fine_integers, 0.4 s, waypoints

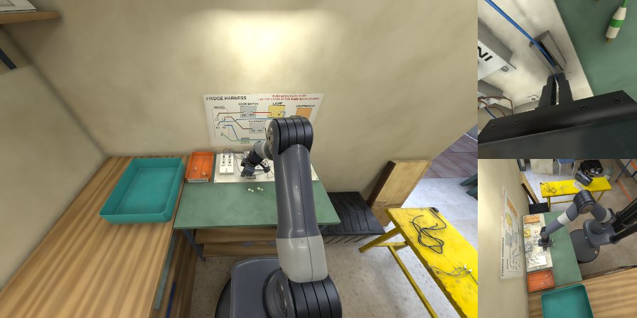R 601 130 28, 12 35 -93, -98 18 -6, 7. Base. Head 0 45. Camera 23 154 728, 71 0 -71, 0 -100 0
60063,12953,2829,-18088,21398,2776,746,0,0,0,1,7862

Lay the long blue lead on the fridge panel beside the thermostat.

60160,12873,3137,-17934,21531,2541,2513,3,8,-2,-28,7863
